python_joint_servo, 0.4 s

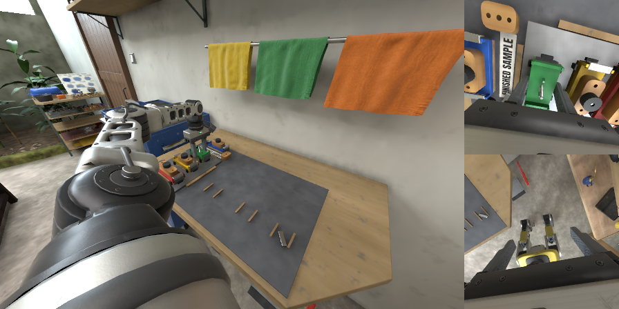R joints 117 35 -74 120 -54 104 -88, 280 -100 282, 0 0 -100, 0 -100 0, 110. L joints 63 87 -69 56 94 -85 -105, 315 682 44, 0 -3 -100, -96 -28 0, 49. Torso joints 415. Base. Head 56 32. Camera 90 74 430, 47 70 -54, 83 -56 0
right.servo_j([2.039, 0.610, -1.296, 2.088, -0.950, 1.818, -1.529])
right.gripper.move(0.110)
left.servo_j([1.092, 1.527, -1.200, 0.976, 1.638, -1.482, -1.841])
left.gripper.move(0.049)
torso.move(0.415)
base.move(0.000, 0.000, 0.000)
head.move(0.977, 0.566)

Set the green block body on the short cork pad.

left.servo_j([1.072, 1.532, -1.214, 1.004, 1.633, -1.444, -1.818])
left.gripper.move(0.041)
